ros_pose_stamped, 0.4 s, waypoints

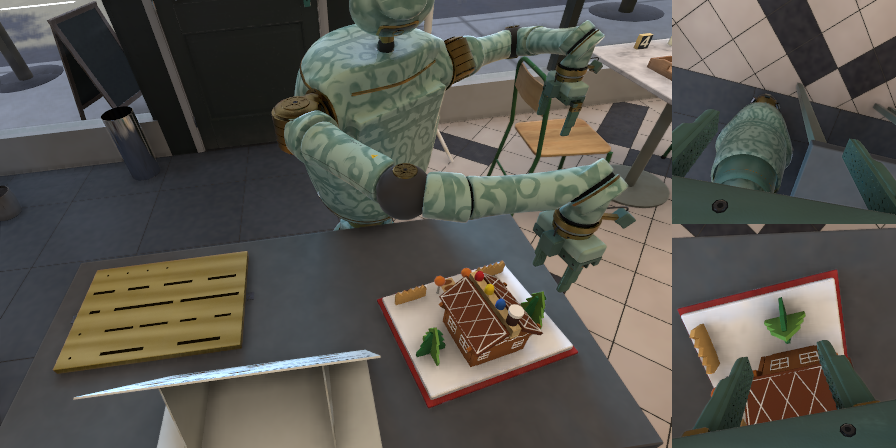R 582 -15 156, 1 0 -100, 94 -34 1, 58. L 298 433 200, -1 0 -100, 88 -48 0, 110. Base. Camera 736 -600 763, -61 40 -69, 60 80 -7
right_pose: {position: {x: 0.5817, y: -0.0147, z: 0.1562}, orientation: {x: 0.817, y: 0.576, z: 0.007, w: 0.003}}
right_gripper: {position: 0.0578}
left_pose: {position: {x: 0.2982, y: 0.4331, z: 0.1997}, orientation: {x: -0.860, y: -0.510, z: 0.002, w: 0.001}}
left_gripper: {position: 0.1100}
base: {forward: 0.0000, left: 0.0000, turn_left: 0.000}

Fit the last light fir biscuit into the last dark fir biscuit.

right_pose: {position: {x: 0.5253, y: 0.0179, z: 0.2161}, orientation: {x: 0.817, y: 0.576, z: 0.005, w: 0.002}}
right_gripper: {position: 0.0600}
left_pose: {position: {x: 0.2981, y: 0.4321, z: 0.2007}, orientation: {x: -0.860, y: -0.510, z: 0.002, w: 0.001}}
base: {forward: 0.0001, left: -0.0001, turn_left: 0.000}
